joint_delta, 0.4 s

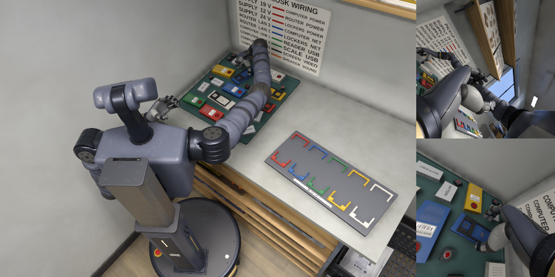R joints 76 31 -67 36 95 -62 -45, 734 -299 53, 0 0 -100, 75 67 0, 67, tips 15 6 125, 24 88 126, 6 88 125, -10 40 66, -21 39 60. L joints -7 12 -22 137 110 -45 19, 268 -23 281, -52 -77 38, -85 41 -34, 52, tips 15 -14 124, 21 -80 125, 4 -80 125, -12 -81 122, -27 -83 109. Torso joints 618. Base. Camera -494 -379 1154, 57 17 -80, 9 -99 -15

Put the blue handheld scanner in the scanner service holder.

R495498502495500505494501t500500500i500500500m500501501l500500500 L500500500500500500500500t500501500i500500500m500500500r500500500l499499501 B500500500
